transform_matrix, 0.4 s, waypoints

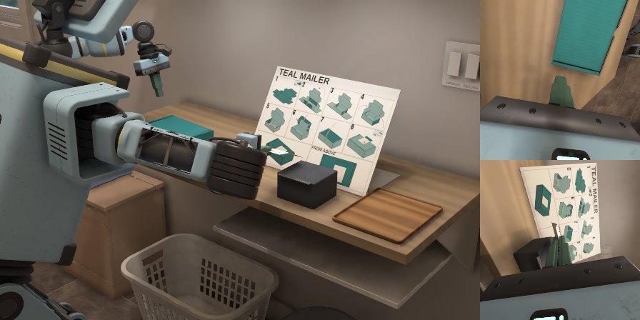R 518 -284 136, 95 27 -18, 18 5 98, 0. L 618 324 146, 9 -21 -97, -100 0 -9, 0. Base. Camera -548 -1352 738, 62 68 -38, 73 -68 -2
right matrix: -0.270 0.176 0.947 0.518 0.963 0.046 0.266 -0.284 0.003 0.983 -0.181 0.136; gripper: 0.000
left matrix: -0.022 -0.996 0.087 0.618 -0.977 0.003 -0.212 0.324 0.210 -0.090 -0.973 0.146; gripper: 0.000
base: 0.000 0.000 0.000

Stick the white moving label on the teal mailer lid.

right matrix: -0.248 0.171 0.954 0.522 0.969 0.035 0.246 -0.196 0.009 0.985 -0.174 0.136
left matrix: -0.022 -0.996 0.087 0.618 -0.977 0.003 -0.212 0.324 0.211 -0.090 -0.973 0.146
